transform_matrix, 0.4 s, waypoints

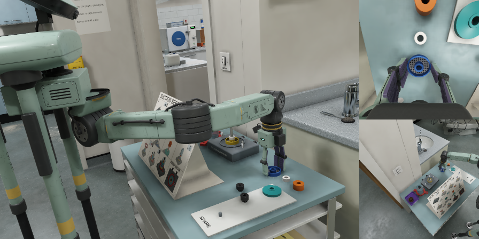R 799 -51 23, 0 0 -100, -95 -31 0, 54. Base. Camera 370 -918 547, 13 94 -32, 98 -18 -12
matrix: 0.307 -0.952 -0.001 0.799 -0.952 -0.307 -0.002 -0.051 0.002 0.001 -1.000 0.023; gripper: 0.054
base: 0.000 0.000 0.000

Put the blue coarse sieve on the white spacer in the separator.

matrix: 0.306 -0.952 -0.001 0.782 -0.952 -0.306 -0.002 0.010 0.002 0.001 -1.000 0.105; gripper: 0.045
